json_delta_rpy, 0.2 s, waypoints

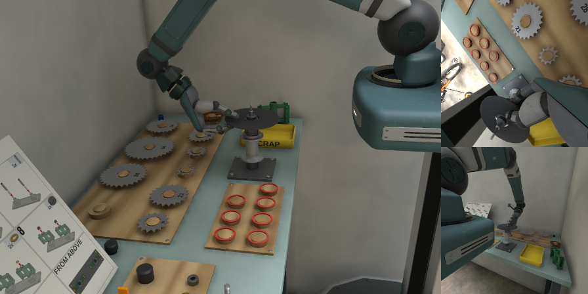R 426 10 135, -99 -11 -12, 11 15 -98, 0, tips 15 39 123, 23 51 125, 7 49 124. Base. Camera 225 951 533, 22 -87 -44, -97 -22 -5

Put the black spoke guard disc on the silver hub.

{"arm": {"position": {"x": 0.5, "y": -0.6, "z": -1.3}, "rotation": {"roll": 0.1, "pitch": 0.8, "yaw": 0.0}, "thumb": {"thumb_x": -0.1, "thumb_y": 24.0, "thumb_z": -11.0}, "index": {"index_x": -2.0, "index_y": -8.4, "index_z": -3.4}, "middle": {"middle_x": -2.2, "middle_y": -13.5, "middle_z": -8.5}}}
